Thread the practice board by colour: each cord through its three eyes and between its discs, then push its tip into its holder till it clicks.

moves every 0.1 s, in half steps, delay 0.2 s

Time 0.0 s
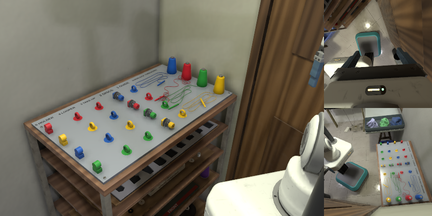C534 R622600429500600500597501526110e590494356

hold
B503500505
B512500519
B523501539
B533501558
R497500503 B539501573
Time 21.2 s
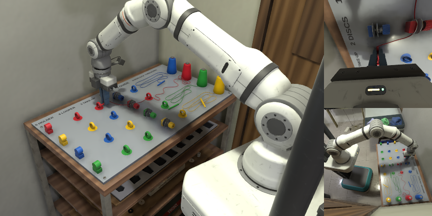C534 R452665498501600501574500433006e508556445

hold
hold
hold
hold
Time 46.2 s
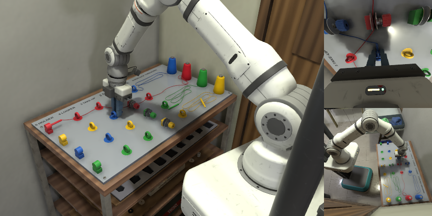C534 R467666481495600493574500432022e516540441

hold
hold
hold
R490498490503500497500
R482498478506500495500
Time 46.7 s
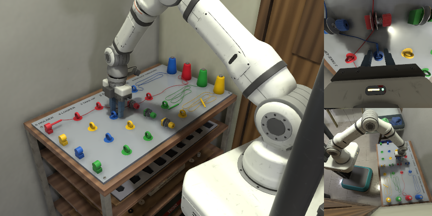C534 R467666481495600493574500432035e516540441

R477498472507500493500
R478498477507500493500
R486498485
R496500493501500499500
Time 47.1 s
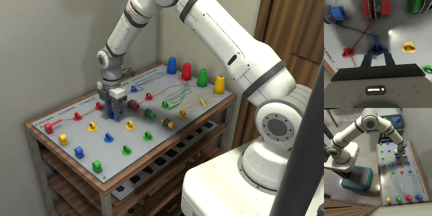C534 R462666476499600498574499432035e512540436

hold
hold
hold
R500498500500498500485
R500496500501498499465
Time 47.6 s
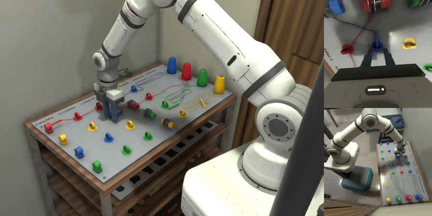C534 R462666475500600499574499432035e512540436

hold
hold
hold
hold
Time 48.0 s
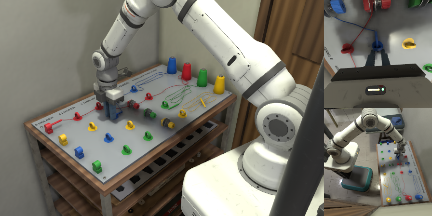C534 R462665475500600500574499433008e511539435

hold
R500500497
R492500488501500499500
R480500478504500496500
R464500462507500493500
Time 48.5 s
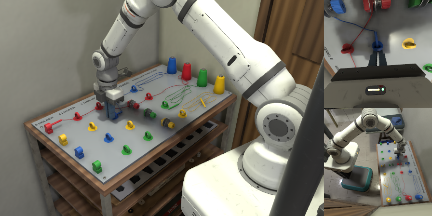C534 R462665475500600500574500433006e511539435

R455500452510502490500
R462502456
R473506471503500497511
R488504487
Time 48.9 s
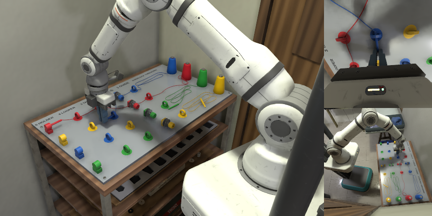C534 R454665467506600506574499432006e505541428

hold
hold
R501500501499500501500
R508498509497500503500
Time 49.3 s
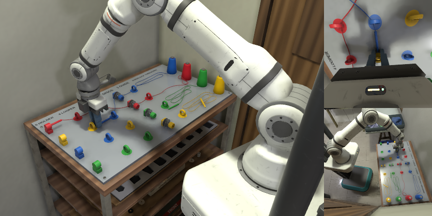C534 R451666464507600506574499433017e503542427

R519494520494500505500
R534494537491500508500
R544496547491500508500
R538498541494500505500
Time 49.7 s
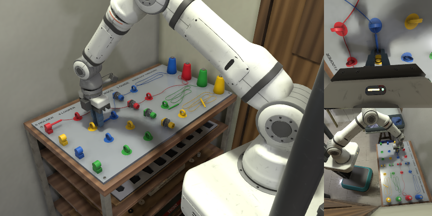C534 R454666467504600503574499433017e507540431

R526500528
R512502513
hold
hold
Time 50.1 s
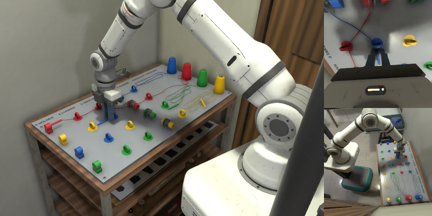C534 R461665475500600499574499433017e511540435

hold
hold
R501502501500498500500
R501506504500496503483
hold
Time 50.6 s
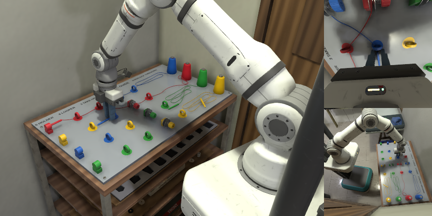C534 R461666475500600499574499433017e511540435

R500500500500498500500
hold
hold
hold
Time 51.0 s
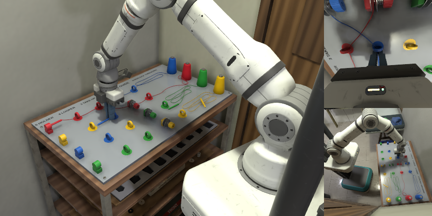C534 R461666475500600499576500434006e511540436

hold
R503492497
R507486493
R521486478
R534490460500502500500
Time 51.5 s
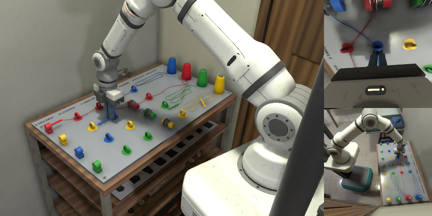C534 R462665475500600499576500434006e512539435

R550496442500504500500
R560500433
R551502444499502499500
R535504462
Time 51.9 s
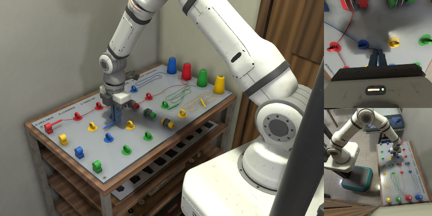C534 R472664464499600500574500433006e516530430

R516504482
hold
R500498500
hold
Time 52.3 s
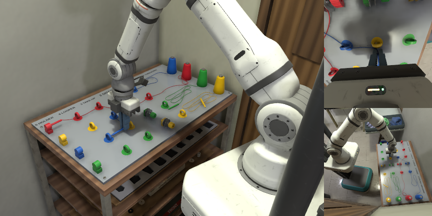C534 R477664459500600499574499433006e517528428

hold
R490500490503500500500
R480502478
R467502465
R462504459
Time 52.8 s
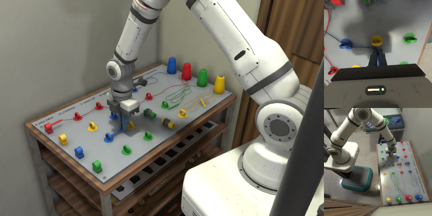C534 R475665456500600500574500433006e516528427

R466502461
R476502471
R485500484
R493500493501500499529
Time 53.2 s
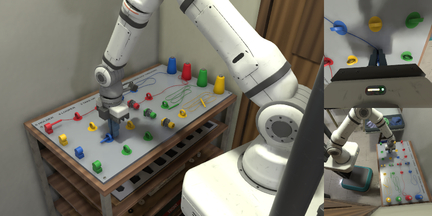C534 R468665449500600501574500433006e511529422

hold
hold
hold
hold
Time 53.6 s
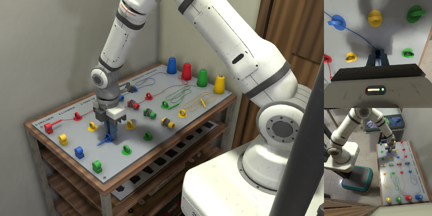C534 R467665448501600501574500433023e511529421

hold
R499500499
R490500490499500501500
R481500480
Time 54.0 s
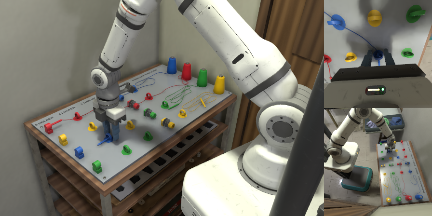C534 R467665448501600501574500433035e511529421

R478500474499500501500
R481500477
R488500487
hold
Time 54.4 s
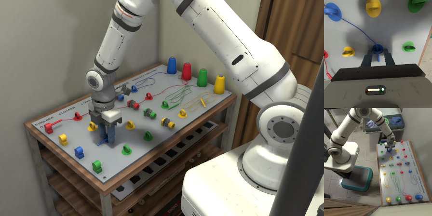C534 R463665443500600500574500433035e509530419

R500500500
hold
hold
R500502500497502500485
R500504500497502500465
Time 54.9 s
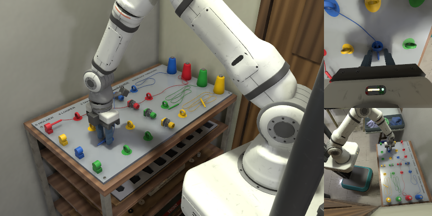C534 R462666442500600500574500433035e508530418

R500504500
hold
hold
hold
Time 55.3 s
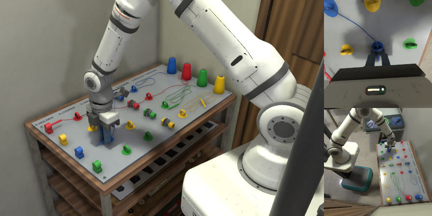C534 R462666442500600499573499432008e508531419

hold
R499498499
R492494491499500501500
R484490482497500503500
R471484466494500505500
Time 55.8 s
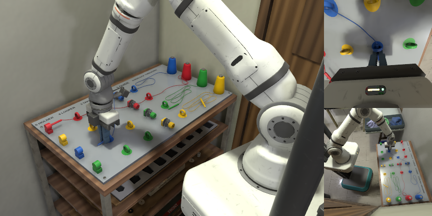C534 R462666442500600499573499432006e508530418

R462480456491500508500
R466482461493500507500
R477488475496498504500
R489492488497498503500
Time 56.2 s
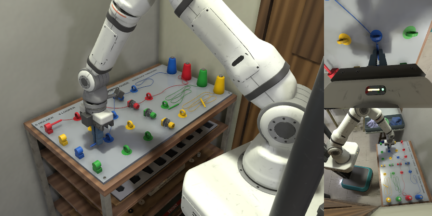C534 R455663435496600494573499432006e507529415

hold
hold
hold
hold
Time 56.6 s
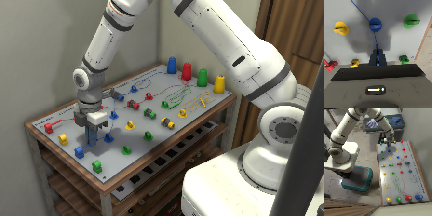C534 R453661432494600493574499433006e507529414

R496500496
R490498490
R489498485
R489498485
R488500487
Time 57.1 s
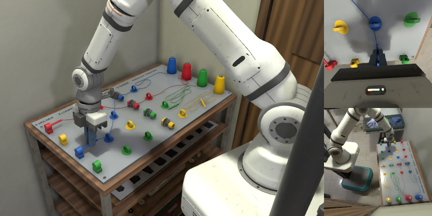C534 R452661431494600493574499433006e507529413

R488500487
R489498485
R492498488
R492496488
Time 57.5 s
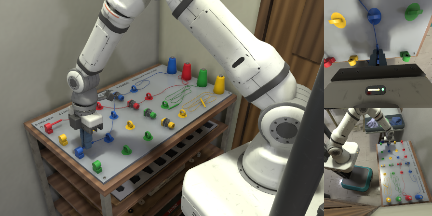C534 R450661428495600493574499433006e505529411

hold
R495496491
R497496494500500503513
hold
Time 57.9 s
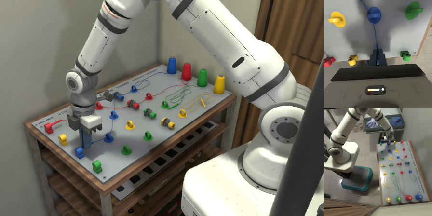C534 R450661428495600493574499433006e505529411

hold
R499498499
hold
hold
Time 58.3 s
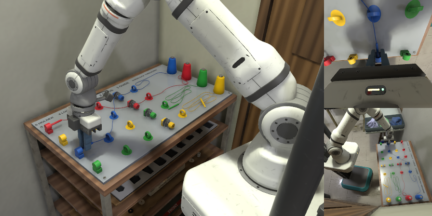C534 R449661428494600494574500433019e506529411

hold
R501490501
R506480503
R521474519
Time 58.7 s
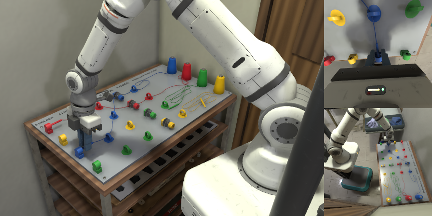C534 R449661428494600493574500433019e506529411

R537474537500500500497
R559482557500500497500
R574490570501502499500
R582496576503502497500
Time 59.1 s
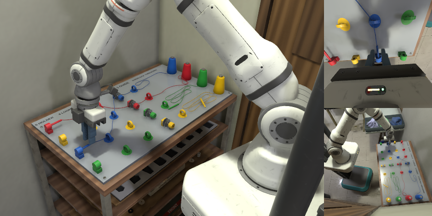C534 R455656433494600493574500432016e512524414

R582498579503502497500
R582500579503502497500
R582502579503504497500
R584500578
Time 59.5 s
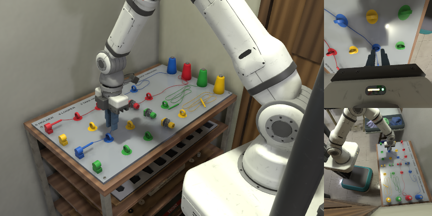C534 R472655450495600495573500431016e521521423

R582500579503502497500
R582500579504502496500
R581500578
R581500578502504496500
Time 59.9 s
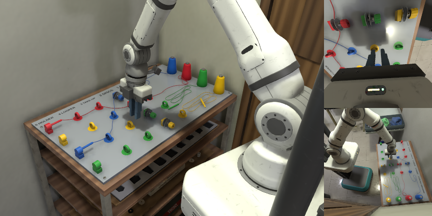C534 R490655467496600496571500430016e530521432

R582502579
R582502576503502497500
R582502576503502497500
R578510575503502497500
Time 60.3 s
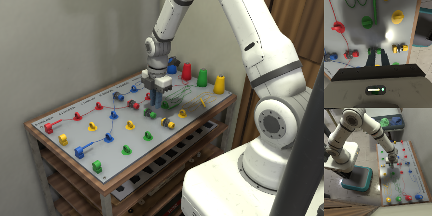C534 R507655484498600497570499429016e540522441

R573522569503502497500
R555524553
R536520532501502499500
R516510515
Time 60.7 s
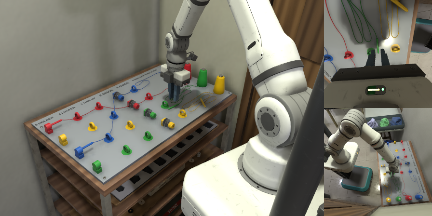C534 R523659500499600499569500428016e547527450

R504504504
hold
hold
hold
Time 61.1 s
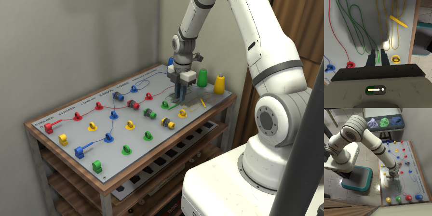C534 R527661503500600499568500427016e548528451

R499514499
R499526499
R497528500
R499520499
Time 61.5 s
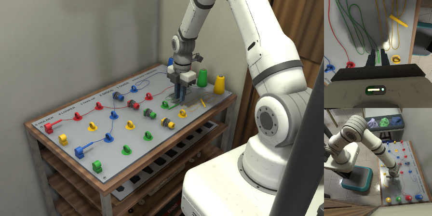C534 R526663503500600499568500427016e547530453

R500510500
hold
hold
R501500499500502500484
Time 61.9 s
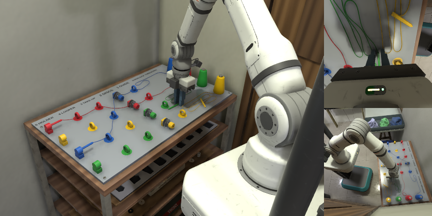C534 R526666503500600499568500427016e547532454

hold
hold
hold
hold
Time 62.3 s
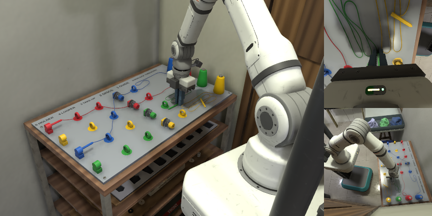C534 R526666503500600499568500426006e547531454

hold
R500498500
R500484500
R500468500
R498460504500498500500
R497464511500496500500
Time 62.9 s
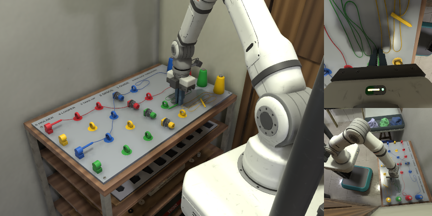C534 R526664503500600499568500426006e548529452

R492484535500490500500
R490508553500486500500
R491528544500490500500
R497536520
